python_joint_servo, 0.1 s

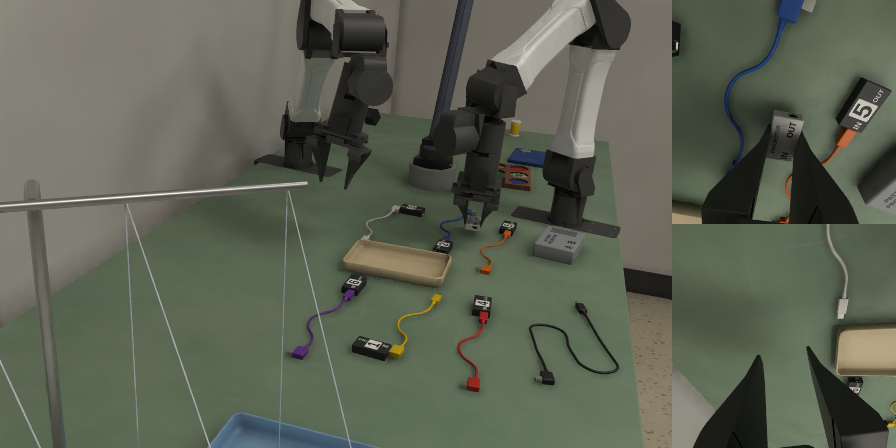R joints 41 37 59 79 104 28, 383 -44 104, 23 -13 -97, -20 96 -17, 42. L joints 30 -2 129 53 89 44, 226 164 27, -1 -2 -100, -24 97 -2, 24. Camera 1432 477 487, -83 -41 -37, -46 89 6
right.servo_j([0.724, 0.643, 1.032, 1.376, 1.819, 0.489])
right.gripper.move(0.042)
left.servo_j([0.525, -0.034, 2.244, 0.930, 1.550, 0.767])
left.gripper.move(0.024)

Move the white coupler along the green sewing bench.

right.servo_j([0.751, 0.652, 1.023, 1.371, 1.828, 0.501])
left.servo_j([0.525, -0.007, 2.281, 0.869, 1.550, 0.767])
left.gripper.move(0.014)
